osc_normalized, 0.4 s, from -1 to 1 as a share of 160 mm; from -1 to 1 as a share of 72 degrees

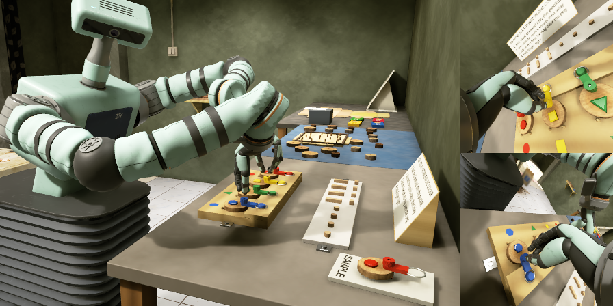R 598 -124 864, 0 0 -100, -50 87 0, 4, tips 13 31 104, 20 47 105, 5 48 105. L 599 44 863, 0 0 -100, -93 -36 0, 4, tips 13 -31 105, 20 -48 106, 5 -47 105. Base. Camera 852 -848 1118, -36 91 -23, 93 37 1

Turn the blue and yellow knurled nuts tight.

[0.012, -0.012, -0.021, 0.000, 0.000, -0.003, 1.00, 0.003, 0.018, 0.002, -0.003, -0.025, -0.001, 0.002, -0.028, 0.002, -0.011, -0.003, -0.014, 0.000, 0.003, -0.002, 1.00, 0.000, -0.030, 0.003, 0.000, 0.032, 0.001, 0.000, 0.019, 0.000, 0.000, 0.000, 0.000]
